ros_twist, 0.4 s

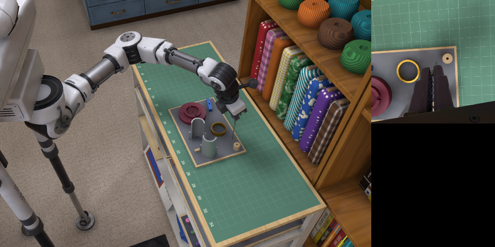R 814 78 169, 29 15 -95, 44 -90 -1, 4. Camera 588 -737 1093, 5 65 -76, 100 -6 1

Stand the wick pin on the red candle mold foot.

twist: {linear: {x: -0.146, y: 0.166, z: 0.002}, angular: {x: 0.00, y: -0.01, z: 0.03}}
gripper: {position: 0.000}
